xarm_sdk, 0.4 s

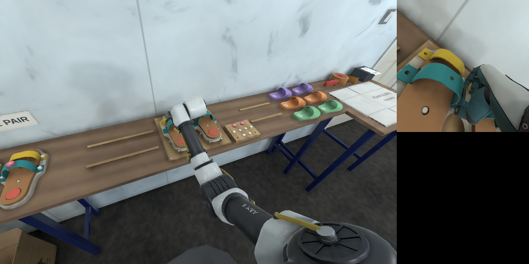R 664 -321 35, 10 -12 -99, 98 -17 12, 9, tips 17 30 106, 18 65 108, 7 43 74, -10 40 66, -21 39 59. Base. Head -30 40. Camera 112 -45 583, 60 -38 -71, -49 -87 5
arm.set_servo_cartesian([664.3, -321.3, 35.3, 173.0, 5.9, 79.5])
arm.set_gripper_position(82)
arm.move_thumb(17.2, 29.7, 105.7)
arm.move_index(17.9, 64.6, 107.8)
arm.move_middle(6.7, 43.4, 73.9)
arm.move_ring(-9.6, 40.2, 65.8)
arm.move_little(-21.3, 38.7, 59.3)
base.move(0.0, 0.0, 0.0)
head.move(-29.7, 40.0)

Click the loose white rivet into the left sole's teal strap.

arm.set_servo_cartesian([663.5, -321.8, 18.6, 173.2, 5.9, 79.5])
arm.set_gripper_position(86)
arm.move_thumb(17.3, 29.4, 106.4)
arm.move_index(18.1, 64.0, 107.6)
arm.move_middle(6.7, 43.3, 73.5)
arm.move_ring(-9.7, 40.5, 65.4)
arm.move_little(-21.1, 38.6, 59.3)
head.move(-29.5, 40.1)
